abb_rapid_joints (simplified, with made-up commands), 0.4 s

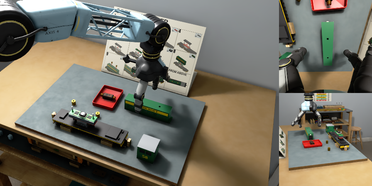R joints 54 55 0 58 0 67 -25, 580 -702 114, -1 1 -100, 88 -47 -1, 119, tips 0 -73 176, 30 125 157, 0 70 178, -30 123 159. Torso joints 506. Camera -246 -617 857, 75 -5 -66, -3 -100 5
MoveAbsJ [53.6,55.3,0.3,58.1,-0.4,67.0,-25.1], v10, fine, tool0;
g_MoveTo 119.4;
Set_thumb [0.0,-72.8,175.7];
Set_index [30.3,124.8,156.9];
Set_middle [0.0,69.8,178.1];
Set_ring [-30.3,123.0,158.5];
Set_torso [506.1];

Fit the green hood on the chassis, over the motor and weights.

MoveAbsJ [54.1,56.5,1.0,56.2,-1.2,66.8,-29.0], v40, fine, tool0;
g_MoveTo 119.9;
Set_thumb [0.0,-72.5,175.8];
Set_index [30.3,124.8,157.2];
Set_middle [0.0,70.7,177.9];
Set_ring [-30.3,124.8,156.8];
